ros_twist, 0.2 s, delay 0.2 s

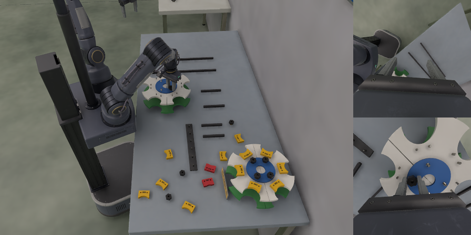R 411 -81 968, 0 0 -100, -47 88 0, 26. L 365 387 1222, 0 0 -100, 92 39 0, 81. Base. Camera -81 -1185 2036, 29 61 -74, 90 -44 -1

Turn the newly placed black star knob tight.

right_twist: {linear: {x: -0.002, y: -0.001, z: -0.004}, angular: {x: -0.01, y: 0.00, z: -2.17}}
right_gripper: {position: 0.015}
left_twist: {linear: {x: 0.000, y: 0.000, z: 0.000}, angular: {x: 0.00, y: 0.00, z: 0.00}}
left_gripper: {position: 0.081}
cmd_vel: {linear: {x: 0.000, y: 0.000}, angular: {z: 0.00}}
